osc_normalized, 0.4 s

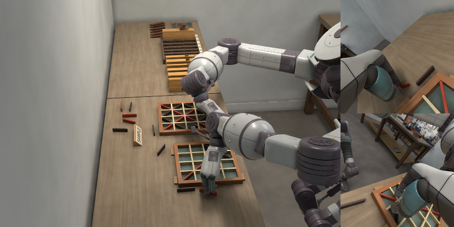R 623 10 69, -5 7 -100, -55 83 9, 8, tips 21 37 153, 24 76 155, 9 54 92. L 701 279 30, 2 7 -100, -26 -96 -8, 0, tips 21 -43 153, 25 -64 155, 9 -54 84. Base. Camera 898 1373 1109, -5 -83 -55, -100 7 -2

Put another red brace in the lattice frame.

[0.543, -0.212, 0.032, 0.035, -0.053, -0.266, 0.91, 0.000, 0.000, 0.000, 0.000, 0.000, 0.000, 0.000, 0.000, 0.000, -0.180, -0.163, 0.241, -0.006, -0.025, -0.160, 1.00, 0.000, 0.000, 0.000, 0.000, 0.000, 0.000, 0.000, 0.000, 0.000, 0.000, 0.000, 0.000]
